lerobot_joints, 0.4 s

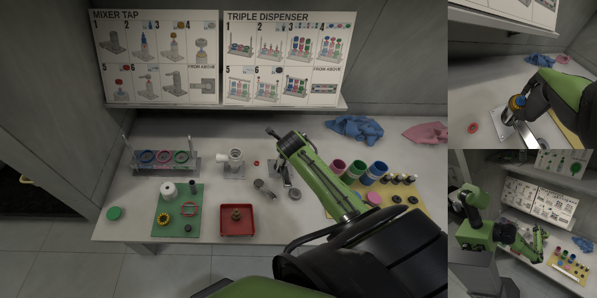R joints -1 36 98 -79 88, 455 -455 119, 21 4 -98, 21 -98 0, 21, tips 15 22 124, 16 72 126, 6 45 63, -11 42 56. Torso joints 880. Base. Head -25 53. Camera 117 -32 787, 55 -25 -80, -42 -91 0
{"j1.pos": -1.5, "j2.pos": 35.9, "j3.pos": 97.5, "j4.pos": -79.2, "j5.pos": 88.4, "grip.pos": 22, "thumb_x.pos": 15.4, "thumb_y.pos": 22.3, "thumb_z.pos": 124.4, "index_x.pos": 15.8, "index_y.pos": 71.8, "index_z.pos": 125.8, "middle_x.pos": 6.3, "middle_y.pos": 44.7, "middle_z.pos": 63.0, "ring_x.pos": -10.5, "ring_y.pos": 42.4, "ring_z.pos": 55.8, "t1.pos": 879.8, "forward.pos": 0.0, "left.pos": 0.0, "turn_left.pos": 0.0, "pan.pos": -25.0, "tilt.pos": 53.0}

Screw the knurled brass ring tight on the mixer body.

{"j1.pos": 2.4, "j2.pos": 34.3, "j3.pos": 95.3, "j4.pos": -78.7, "j5.pos": 47.5, "grip.pos": 30, "thumb_x.pos": 14.6, "thumb_y.pos": 16.6, "thumb_z.pos": 124.4, "index_x.pos": 15.8, "index_y.pos": 77.1, "index_z.pos": 125.7, "middle_x.pos": 6.3, "middle_y.pos": 43.2, "middle_z.pos": 69.0, "ring_x.pos": -10.5, "ring_y.pos": 41.0, "ring_z.pos": 61.3, "t1.pos": 879.8, "forward.pos": 0.0, "left.pos": 0.0, "turn_left.pos": 0.0, "pan.pos": -24.9, "tilt.pos": 52.9}
